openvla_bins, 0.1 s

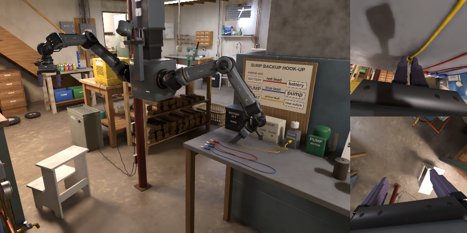R -753 -192 1548, 1 97 25, -100 2 -2, 94. L 358 148 1552, -55 63 55, -50 27 -82, 13. Base. Camera 653, -1 -95 -31

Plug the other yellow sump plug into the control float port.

128 128 128 128 128 128 255 129 122 126 129 134 128 0 128 128 128
